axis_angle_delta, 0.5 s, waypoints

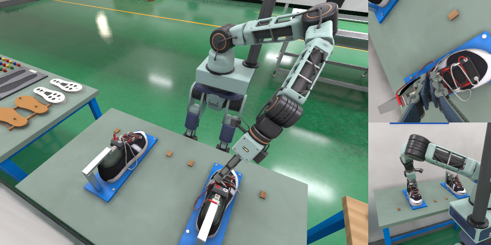R 564 191 150, 36 -34 -87, -87 22 -45, 4. Base. Camera 892 206 698, -64 -30 -71, -44 90 2

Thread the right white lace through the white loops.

position: 0.3 0.7 -0.5; rotation: -0.19 0.00 0.98 2.0; gripper: 0.0
